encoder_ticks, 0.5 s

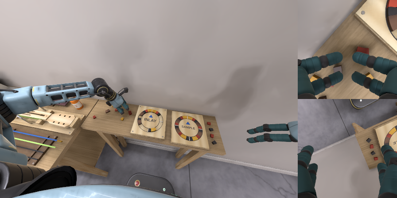R joints 107 103 -85 135 103 -108 -31, 294 -372 208, 0 1 -100, 42 91 1, 112, tips 19 -66 131, 19 66 131, -19 66 131, -19 -66 131. L joints 90 67 -107 112 -95 53 -94, 479 230 38, 23 -27 -93, -75 -66 0, 13, tips 19 15 109, 19 -14 109, -19 -15 109, -19 15 109. Torso joints 729. Base. Camera 130 14 547, 65 12 -75, 17 -98 0
3268,3219,1079,3581,3220,824,1690,112,19,-66,131,19,66,131,-19,66,131,-19,-66,131,3072,2813,835,3320,972,2656,975,13,19,15,109,19,-14,109,-19,-15,109,-19,15,109,729,0,0,2048

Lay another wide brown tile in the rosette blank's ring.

3267,3218,1079,3581,3220,823,1691,112,19,-66,131,19,66,131,-19,66,131,-19,-66,131,3057,2829,836,3288,980,2637,944,13,19,15,110,19,-14,109,-19,-15,109,-19,15,109,729,0,0,2048
